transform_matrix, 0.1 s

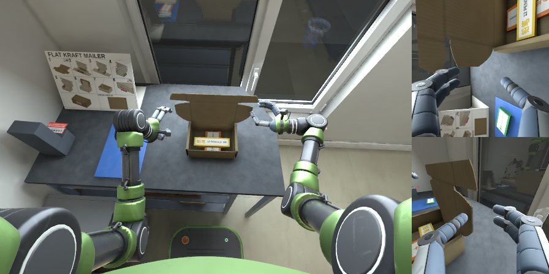R 632 -227 1016, 72 69 -11, 70 -70 13, 46, tips 0 -32 146, 12 31 147, -12 31 147. L 569 164 1018, 75 -34 -57, -56 12 -82, 74, tips 0 46 146, 12 -45 147, -12 -45 146. Base. Head 0 60. Camera 100 -1 1699, 50 0 -87, 0 -100 0
right matrix: -0.010 0.699 0.715 0.632 0.169 -0.704 0.690 -0.227 0.986 0.128 -0.111 1.016; gripper: 0.046; thumb: 0.000 -0.032 0.146; index: 0.012 0.031 0.147; middle: -0.012 0.031 0.147
left matrix: -0.347 -0.562 0.750 0.569 -0.932 0.118 -0.342 0.164 0.104 -0.818 -0.565 1.018; gripper: 0.074; thumb: 0.000 0.046 0.146; index: 0.012 -0.045 0.147; middle: -0.012 -0.045 0.146
base: 0.000 0.000 0.000
head: 0.001 1.047

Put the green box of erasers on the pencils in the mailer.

right matrix: -0.010 0.699 0.715 0.632 0.169 -0.704 0.690 -0.227 0.985 0.128 -0.111 1.016
left matrix: -0.031 -0.617 0.786 0.572 -0.969 -0.173 -0.175 0.190 0.244 -0.767 -0.593 1.012
head: -0.002 1.047
